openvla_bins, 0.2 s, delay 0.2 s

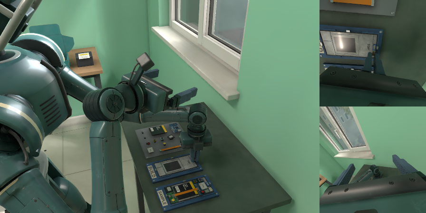R 31 -58 639, 65 -27 71, 74 43 -51, 110. L 136 201 1027, 2 84 55, 99 -9 12, 7. Base. Camera 757, -3 -85 -53

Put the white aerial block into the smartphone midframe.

128 128 128 128 128 128 255 128 131 127 128 125 126 16 128 128 128
